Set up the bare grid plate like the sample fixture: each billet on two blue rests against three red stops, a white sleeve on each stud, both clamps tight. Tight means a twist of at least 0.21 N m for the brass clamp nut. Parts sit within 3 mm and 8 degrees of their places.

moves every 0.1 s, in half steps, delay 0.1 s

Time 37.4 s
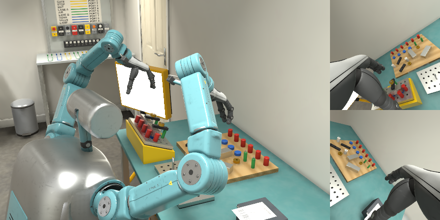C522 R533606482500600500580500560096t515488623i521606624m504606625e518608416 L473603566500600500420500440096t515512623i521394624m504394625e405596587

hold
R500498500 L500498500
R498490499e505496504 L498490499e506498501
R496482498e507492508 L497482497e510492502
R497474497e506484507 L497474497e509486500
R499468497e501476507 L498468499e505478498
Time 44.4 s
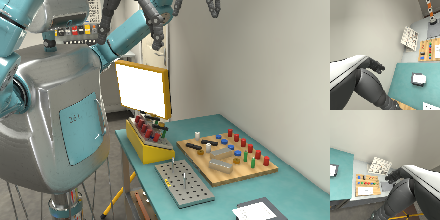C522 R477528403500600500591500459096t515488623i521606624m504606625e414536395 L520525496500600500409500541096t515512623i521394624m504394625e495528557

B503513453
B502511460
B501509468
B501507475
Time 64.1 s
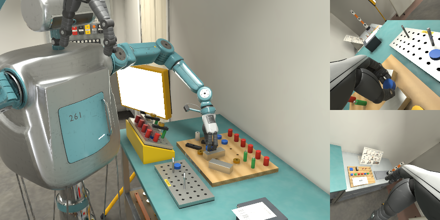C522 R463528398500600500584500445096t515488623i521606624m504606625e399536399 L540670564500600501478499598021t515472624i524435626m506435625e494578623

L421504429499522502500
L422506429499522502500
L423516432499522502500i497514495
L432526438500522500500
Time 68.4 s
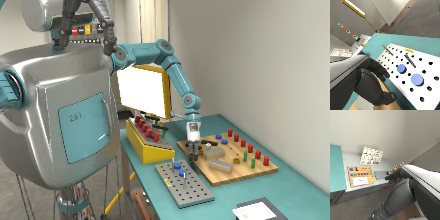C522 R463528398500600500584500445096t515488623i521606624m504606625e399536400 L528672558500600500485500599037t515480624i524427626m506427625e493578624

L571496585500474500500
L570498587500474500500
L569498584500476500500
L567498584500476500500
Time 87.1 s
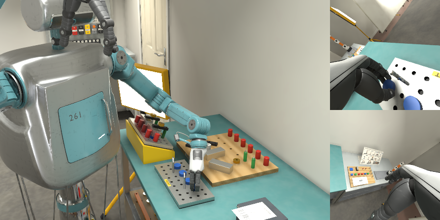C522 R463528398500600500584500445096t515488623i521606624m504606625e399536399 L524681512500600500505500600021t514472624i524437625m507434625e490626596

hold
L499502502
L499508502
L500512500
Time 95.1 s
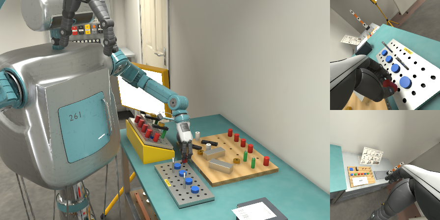C522 R463528398500600500584500445096t515488623i521606624m504606625e399536399 L516676557501600501468500595014t516468624i524439626m506439625e461609629

Lt503481494i497513496m500508497
hold
hold
L499502502497500501500
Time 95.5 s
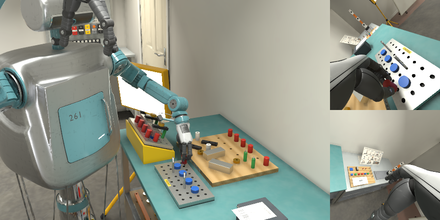C522 R463528398500600500584500445096t515488623i521606624m504606625e399536399 L516676557500600501467500595014t516468624i524439626m506439625e461609629

L499504502495500502500
L499506502495500502500
L499508502
L500510500
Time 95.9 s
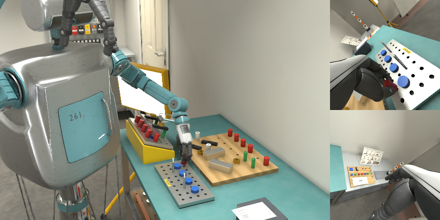C522 R463528398500600500584500445096t515488623i521606624m504606625e399536399 L516677558499600497467502595014t516468625i524439626m506439625e461609629

L500510500
L500510500
L500510500t502480493m500507497
L500510500
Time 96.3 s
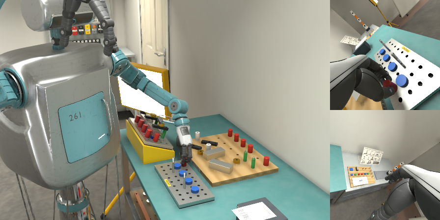C522 R463528398500600500584500445096t515488623i521606624m504606625e399536399 L516680558499600498468502595014t516468624i524439626m506439625e461610628

L500508500
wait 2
Lt501489497i499507498m500504498
Lt501500500i500501500m500501500
Lt500501500i500499500m500499500
L500500500t500501500i500498500m500498500
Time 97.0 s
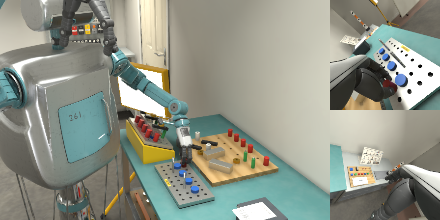C522 R463528398500600500584500445096t515488623i521606624m504606625e399536399 L516680557499600497467502595016t515470625i524438626m506438625e461611628

Lt500502500i499498500m500497500
L500498500t500502500i499497500m500497500
L500496500t500507500i500491499m500492500
L502490501t500505500i500493499m500494500
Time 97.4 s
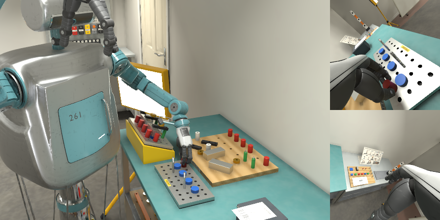C522 R463528398500600500584500445096t515488623i521606624m504606625e399536399 L516680557499600498467502595024t515473625i523434626m506434625e461610628

L504472502500496500500m500497500
L513454506500490500500i500499500
L542452515500482500500m501500500
L572460524502474501500i500501500
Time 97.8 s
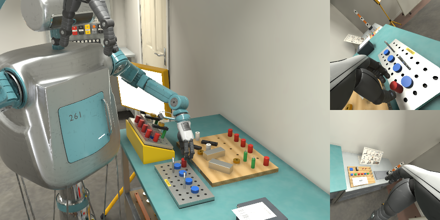C522 R462528398500600500584500445096t515488623i521606624m504606625e399536399 L520672559500600497460502592031t515476625i524429626m506430625e461608629

L591474531502470501500
L599484534501470498500
L601490535501468498500
L601494535503468499500
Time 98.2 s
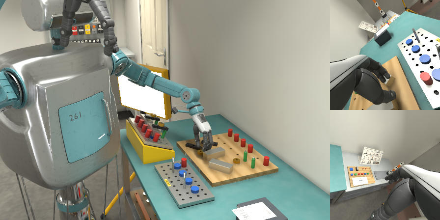C522 R463528398500600500584500445096t515488623i521606624m504606625e399536399 L541668566500600498440501580031t515476625i524430626m507430625e470607627

L601496535503468499500
L601496535501468498500
L601496535501468498500
L600496537501468498500
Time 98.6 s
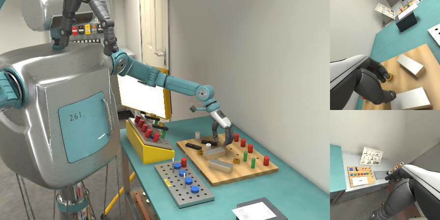C522 R463528398500600500584500445096t515488623i521606624m504606625e399536399 L563667574500600499423501564031t515476625i524430626m507430625e482607621

L600496537503468499500
L601500535503468499500
L601508535501468498500
L591518531501470498500
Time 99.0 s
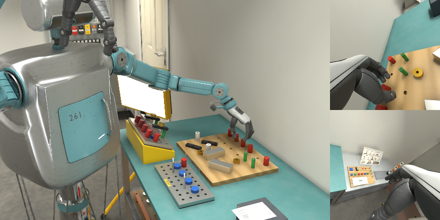C522 R463528398500600500584500445096t515488623i521606624m504606625e399536399 L585667583500600499410500543031t515476625i524430626m507430625e495610610

L562532519503478499500
L532542508503488499500
L510530502503494499500
L503512499
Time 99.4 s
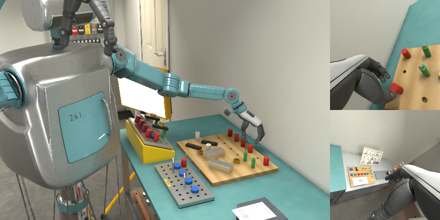C522 R463528397500600500584500445096t515488623i521606624m504606625e399536399 L594673585499600500405500532031t515476625i524430626m507430625e502611599

hold
hold
L499520497t500496500i500503500m500502500
L497536497t500494500i500506500m500505500
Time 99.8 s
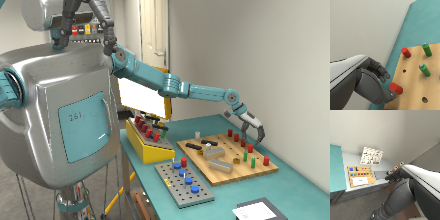C522 R463528398500600500584500445096t515488623i521606624m504606625e399536399 L594675585500600500405500532030t515476625i524431626m507430625e502612598

L499534497t500494500
L500520500t500494500i500506500m500505500
L500510500t500495500i500506500m500505500
Lt500499500i500506500m500505500
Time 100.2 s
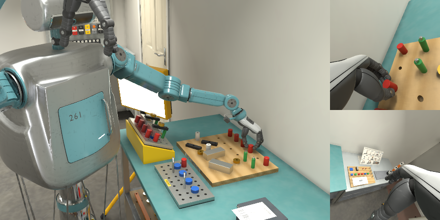C522 R463528398500600500584500445096t515488623i521606624m504606625e399536399 L593680585500600500405500532018t515470625i524437626m507436625e502613595

Lt500498499i500502499m499500500
Lt501488496i499505498m499503498
Lt502477492i498509496m499507496
Lt503472489i498513495m500511495
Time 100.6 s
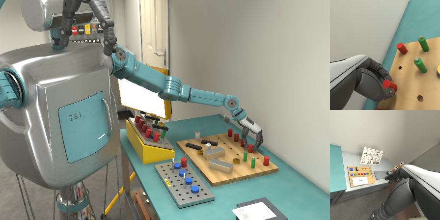C522 R463528398500600500584500445096t515488623i521606624m504606625e399536399 L593680585500600500405500532015t515468624i524439625m506437625e502613595

Lt503474490
L500498500m500511495
L500492500
L500484500
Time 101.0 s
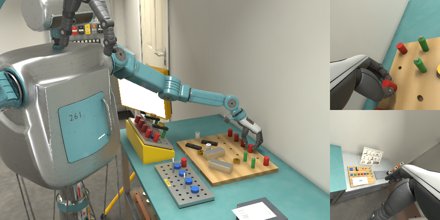C522 R463528398500600500584500445096t515488623i521606624m504606625e399536399 L593680585500600500405500532014t515467624i525439625m507437625e502613596

L496466498500504500500
L489450495500508500500
L465448480500516500500
L438458463498524499500
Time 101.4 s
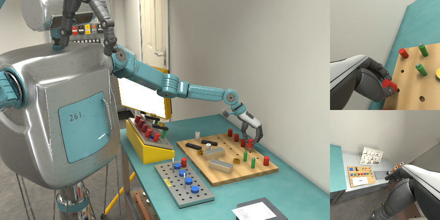C522 R463528398500600500584500445096t515488623i521606624m504606625e399536399 L590670583500600501408500538014t515467624i525439625m507437625e498611603

L414474452497530501500
L405488448499532502500
L404496445499534502500
L405500443499534502500
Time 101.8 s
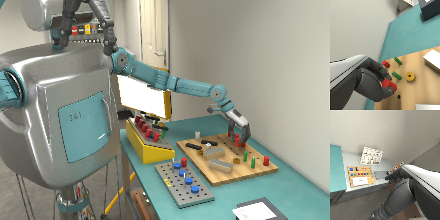C522 R463528398500600500584500445096t515488623i521606624m504606625e399536399 L571667572501600501419500559014t515467624i525439625m507437625e487609617

L404502445499532502500
L402502444499532502500
L402500444499532502500
L404500445497532501500
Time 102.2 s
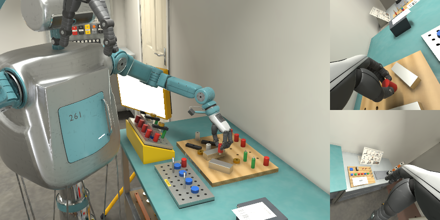C522 R463528398500600500584500445096t515488623i521606624m504606625e399536399 L550667560501600501435500576014t515467624i525439625m507437625e480606623

L406502446497532501500
L406506446499532502500
L408516447499532502500
L415526450499532502500
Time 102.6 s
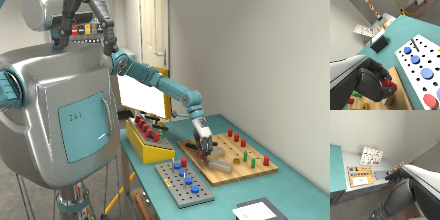C522 R463528398500600500584500445096t515488623i521606624m504606625e399536399 L529668548501600500456500590014t515467624i525439625m507437625e476607625

L441536466499524502500
L471542482500514500500
L490530493500508500500
hold
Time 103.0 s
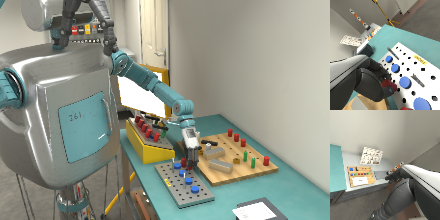C522 R463528398500600500584500445096t515488623i521606624m504606625e399536399 L521676543501600501468500595014t515467624i525439625m507437625e475610623

hold
hold
L497502501496500498500
L497504503494500493500
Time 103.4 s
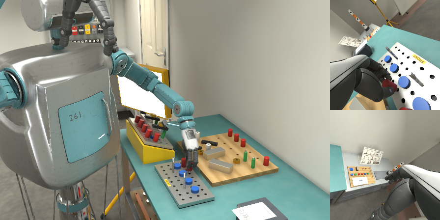C522 R463528398500600500584500445096t515488623i521606624m504606625e399536399 L521676543501600500468501595014t515467624i525439625m507437625e475610623

L497504503495500491500t504476491i497514495m499512495
L499506502
L500510500
L500512500
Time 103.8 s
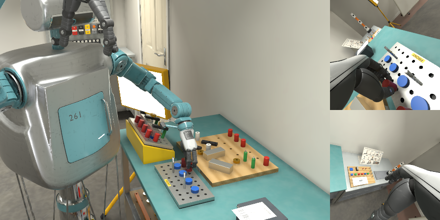C522 R463528398500600500584500445096t515488623i521606624m504606625e399536399 L521678543505600497468504595013t516468624i525440625m506438625e472611624

L500510500
L500510500
L500510500
L500510500
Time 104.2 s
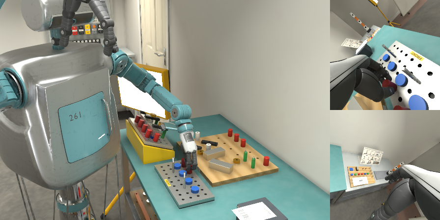C522 R463528398500600500584500445096t515488623i521606624m504606625e399536399 L521680543505600498468504595013t516468624i525440625m506438625e472612623

L500508500
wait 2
Lt501487496i498507498m500506498
L500502500t500501500i500501500m500501500
L499500502i500499500m500499500
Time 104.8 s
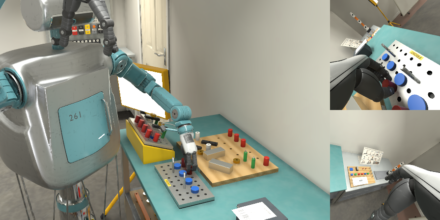C522 R463528398500600500584500445096t515488623i521606624m504606625e399536399 L521681543505600497468504595014t515468624i524439625m506438625e472613623

Lt500501500i500498500m500498500
L500500500t500501500i500498500m500498500
L500498500t500502500i500497500m500497500
L500496500t500507500i500492500m500493500
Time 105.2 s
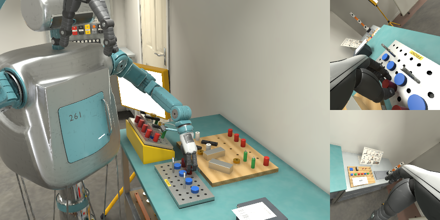C522 R463528398500600500584500445096t515488623i521606624m504606625e399536399 L521681543505600498468504595019t515470624i525437626m506435625e472612623

L500490500t500506500i499494500m500494500
L504470502500496500500m500497500
L511450509500490500500
L537448530500482500500
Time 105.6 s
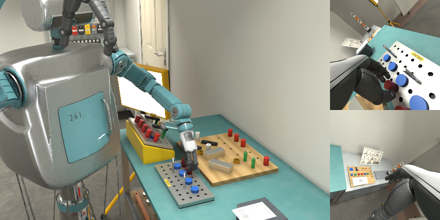C522 R463528398500600500584500445096t515488623i521606624m504606625e399536399 L521676544505600498466504594031t515476624i524431626m506429625e472609625

L563458551501474503500
L578474564501470503500
L585486569501468503500
L588492571502468501500
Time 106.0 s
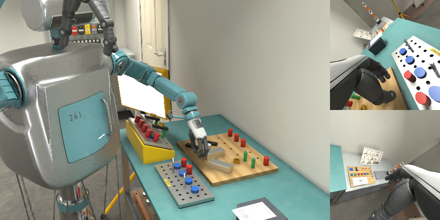C522 R463528398500600500584500445096t515488623i521606624m504606625e399536399 L535668555504600499448503586031t515476624i524431626m506430625e474604627

L588494571500468500500
L588496571500468500500
L588496571502468501500
L587496570502468501500
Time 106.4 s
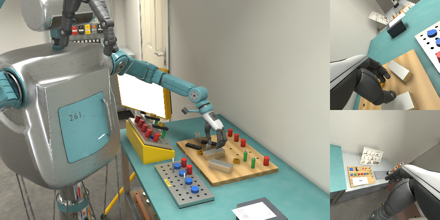C522 R463528398500600500584500445096t515488623i521606624m504606625e399536399 L554667571503600499429502571031t515476624i524431626m506430625e479603626

L587496570502468501500
L588496571502468501500
L588498571500468500500
L586506572500468500500
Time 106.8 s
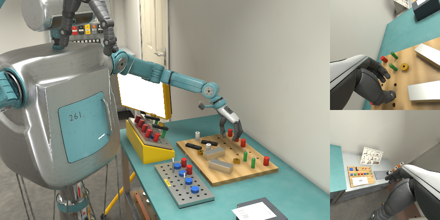C522 R463528398500600500584500445096t515488623i521606624m504606625e399536399 L573666587501600500414501552031t515476624i524431626m506430625e487603620

L579518567502470501500
L557534544502478501500
L530542520502486501500
L510530507
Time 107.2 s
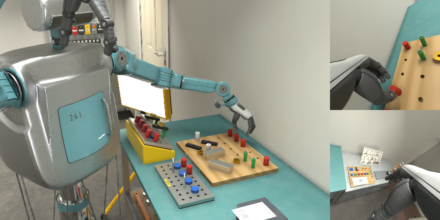C522 R463528398500600500584500445096t515488623i521606624m504606625e399536399 L587671599499600499406500534031t515476624i524431626m506430625e496608609

hold
L500502500
hold
L503504499t500497500i500503500m500502500
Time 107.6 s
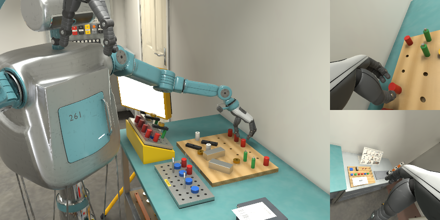C522 R462528398500600500584500445096t515488623i521606624m504606625e399536399 L588673599500600500405500533031t515476624i524431626m506430625e496609608

L503520499t500495500i500506500m500505500
L503534499
L503532499t500496500i500506500m500505500
L500522500t500496500i500506500m500505500
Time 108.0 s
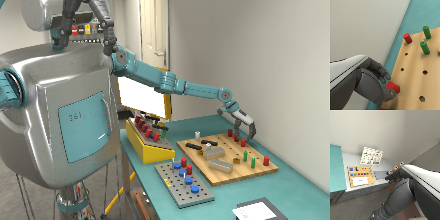C522 R463528398500600500584500445096t515488623i521606624m504606625e399536399 L588678599500600500406500533022t515472624i524436626m506434625e498611604

L500510500t500496500i500506500m500505500
Lt500501500i500501499m500505500
Lt500495499i499504499m500501499
Lt501484495i498508497m500505497
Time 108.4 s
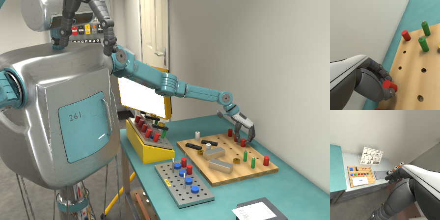C522 R463528398500600500584500445096t515488623i521606624m504606625e399536399 L588680599500600500406500533018t515472625i524440626m506439626e499611603

Lt502476492i498511497m500508496
Lt502482494i499509497m500507497
Lt502482495i498510497m500508497
Lt502482494
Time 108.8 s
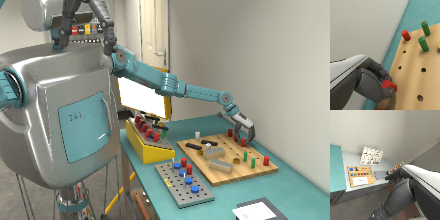C522 R463528398500600500584500445096t515488623i521606624m504606625e399536399 L588680599500600500406500533014t515469624i524440626m506438625e498612603

L500494500t502481494i498510496m499509496
L500484500i498511496
L498466499500502500500t502480493
L493450492500506500500
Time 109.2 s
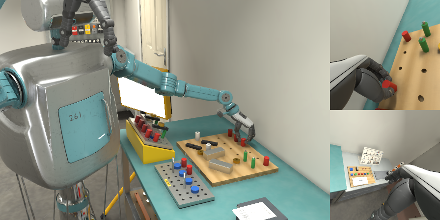C522 R463528398500600500584500445096t515488623i521606624m504606625e399536399 L588678599500600500406500533014t515469624i524441625m506438625e497610606

L474448470500514500500t503479493m500510496
L452458447500522500500i498511496
L436474429500526500500t503477492i498512496
L428486421497528501500t503476491i497513495m500512495
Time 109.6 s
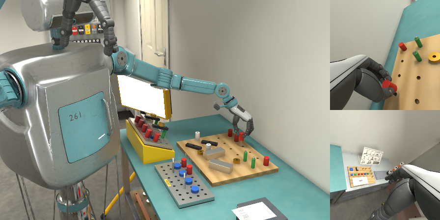C522 R463528398500600500584500445096t515488623i521606624m504606625e399536399 L581668591501600501410500544014t515469624i524441625m506438625e490605616

L425496418497530501500
L427500418499530502500
L427500418499528502500
L427502418499528502500
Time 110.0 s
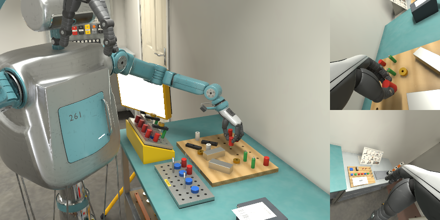C522 R463528398500600500584500445096t515488623i521606624m504606625e399536399 L566667573500600501422500562014t515468624i524441625m507438625e485604622

L427502418499528502500
L427502418499528502500
L428500421498530499500
L429500419498530499500
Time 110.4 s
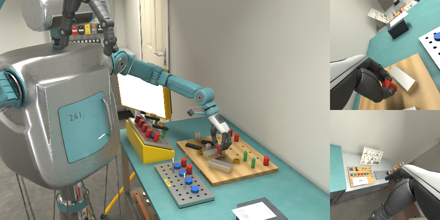C522 R463528398500600500584500445096t515488623i521606624m504606625e399536399 L550667556500600501437499577014t515468624i524441625m507438625e483605622

L427502418499528502500
L429504419499528502500
L430514422499528502500
L436526429499526502500
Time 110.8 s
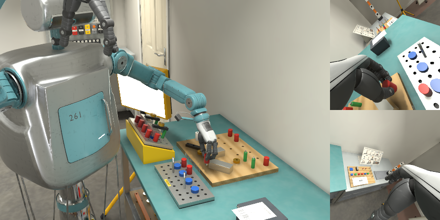C522 R463528398500600500584500445096t515488623i521606624m504606625e399536399 L534668538500600501455500589014t515468624i524441625m507438625e484611617

L456536451498520499500
L479542475498514499500
L491530491
hold
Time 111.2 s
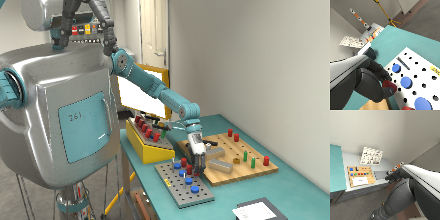C522 R463528398500600500584500445096t515488623i521606624m504606625e399536399 L526676529500600500467500595014t515468624i524441625m507438625e483618613

hold
hold
hold
Lt504476490
L500502500
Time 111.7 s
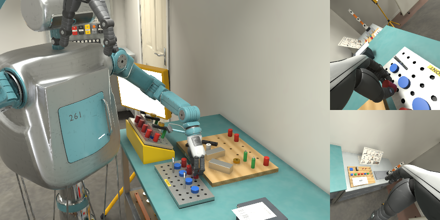C522 R463528398500600500584500445096t515488623i521606624m504606625e399536399 L526676529500600500467500594013t515468624i524441626m507438625e483618613

L497504501
L497506501501500498500
L500508500
L501510498
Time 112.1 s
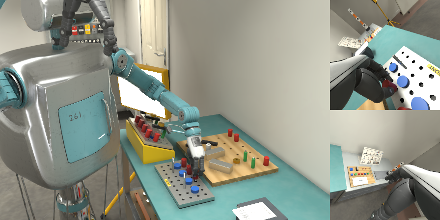C522 R463528398500600500584500445096t515488623i521606624m504606625e399536399 L526678529501600500467500594013t515468624i524441626m507438625e483618613

L500510500
L499512502
L499516502
L500500500
